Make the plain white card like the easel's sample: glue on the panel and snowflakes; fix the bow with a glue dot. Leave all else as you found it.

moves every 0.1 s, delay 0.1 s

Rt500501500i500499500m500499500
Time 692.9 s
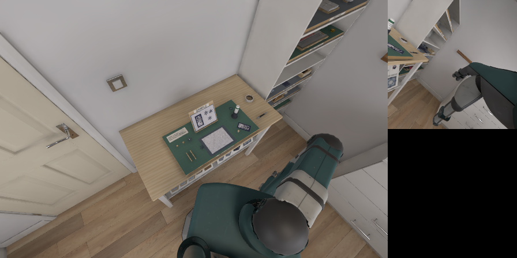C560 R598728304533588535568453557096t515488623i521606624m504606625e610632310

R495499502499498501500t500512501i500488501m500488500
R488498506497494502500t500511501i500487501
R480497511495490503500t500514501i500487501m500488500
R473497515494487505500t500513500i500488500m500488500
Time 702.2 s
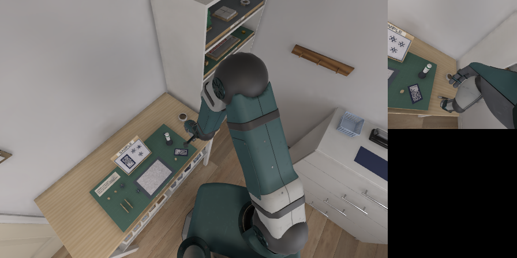C560 R496695357500600500458500591045t515517624i521577625m504577625e521558311

B522502541
R501500500 B518501534
B514501527
B510501520
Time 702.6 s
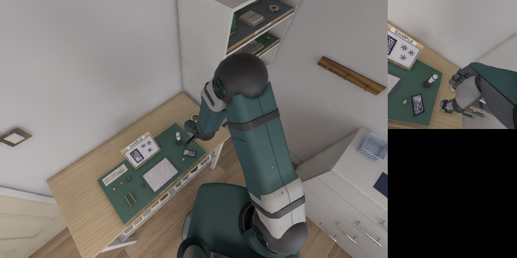C560 R496695357500600500458500591045t515517624i521577625m504577625e521558311

B506501513
hold
hold
B500500500
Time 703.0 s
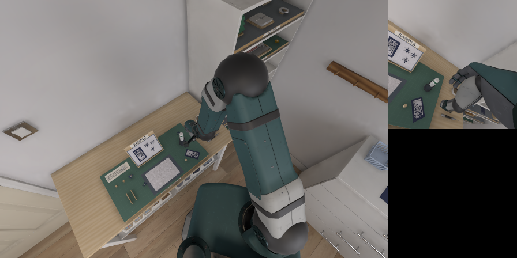C560 R496695357500600500458500591045t515517624i521577625m504577625e521558311

R500502500
R500508501e500508500
R500516500e500516499
R500522499e500522500
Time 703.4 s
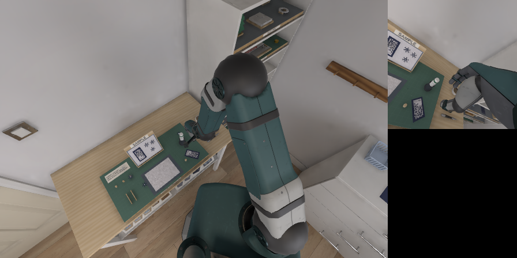C560 R496696357500600500458500591045t515517624i521577625m504577625e521558312

R500526500e499526503
R500525501e499525503
R500521500e500521501
R500519499e500519499
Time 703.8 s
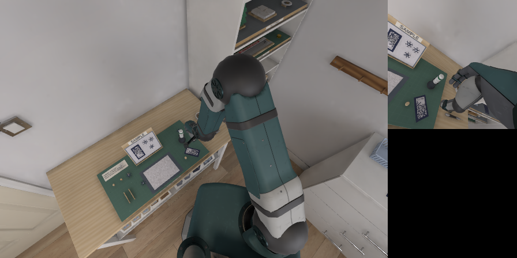C560 R496697357500600500458500591045t515517624i521577625m504577625e521559313

R501519500e500520499
R501521500e500521500
R500520500e500520499
R500514500e502515496
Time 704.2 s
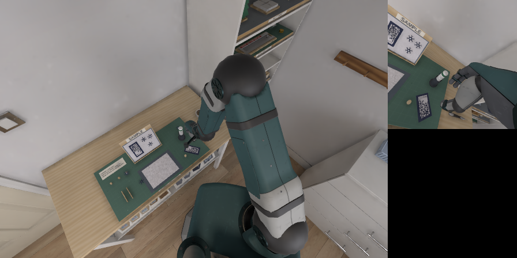C560 R496697357500600500458500591045t515517624i521577625m504577625e521559313

R500506500
hold
hold
hold
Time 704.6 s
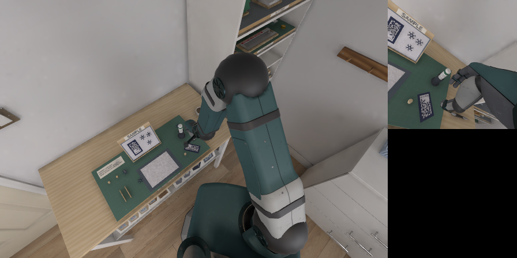C560 R496695357500600500458500591045t515517624i521577625m504577625e521557312

hold
R493501509500499500500
R484503521
R476506531500498500500
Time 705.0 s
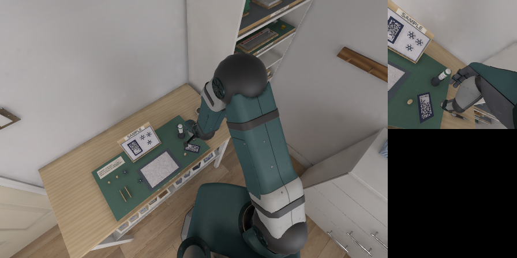C560 R495696359500600500457500590045t515517624i521577625m504577625e521558312

R471507536500498500500
R473509533500498500500
R479512526
R487518516501499500500
